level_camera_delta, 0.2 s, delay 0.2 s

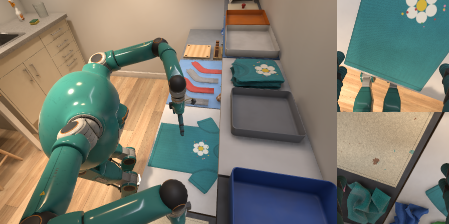R -21 708 182, 1 100 2, -23 -1 97, 126, tips 0 -75 146, 12 74 147, -12 74 147. L 3 706 625, 0 100 0, 15 0 -99, 126, tips 0 75 145, 12 -74 147, -12 -74 147. Base. Camera 877, -5 71 70, 100 7 0

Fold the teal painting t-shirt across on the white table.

R504515507502487499500 L500500500
